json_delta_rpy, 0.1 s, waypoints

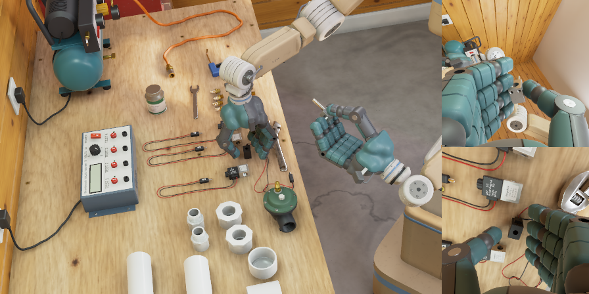R 567 -470 941, 0 0 -100, -85 53 0, 41, tips 0 -37 181, 43 30 183, 14 30 183, -14 30 183, -43 30 183. L 565 -194 1171, -3 -90 43, -24 42 87, 12, tips 0 24 179, 43 -14 183, 14 -14 183, -14 -14 183, -43 -14 183. Camera 1689 514 2359, -52 -51 -69, -61 78 -11

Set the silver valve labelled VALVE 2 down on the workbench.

{"right": {"position": {"x": 0.1, "y": 0.1, "z": 22.0}, "rotation": {"roll": 0.1, "pitch": 0.0, "yaw": 0.0}, "grip": 0.23, "thumb": {"thumb_x": 0.0, "thumb_y": 4.2, "thumb_z": -1.0}, "index": {"index_x": 0.0, "index_y": -0.9, "index_z": -0.1}, "middle": {"middle_x": 0.0, "middle_y": -1.0, "middle_z": 0.0}, "ring": {"ring_x": 0.0, "ring_y": -1.0, "ring_z": 0.0}, "little": {"little_x": 0.0, "little_y": -1.0, "little_z": 0.0}}, "left": {"position": {"x": 0.1, "y": 0.2, "z": 0.1}, "rotation": {"roll": 0.2, "pitch": -0.3, "yaw": 0.1}, "grip": 0.00, "thumb": {"thumb_x": 0.0, "thumb_y": -21.5, "thumb_z": -8.3}, "index": {"index_x": 0.0, "index_y": 11.9, "index_z": -4.5}, "middle": {"middle_x": 0.0, "middle_y": 12.9, "middle_z": -5.5}, "ring": {"ring_x": 0.0, "ring_y": 16.9, "ring_z": -8.5}, "little": {"little_x": 0.0, "little_y": 11.9, "little_z": -4.5}}}
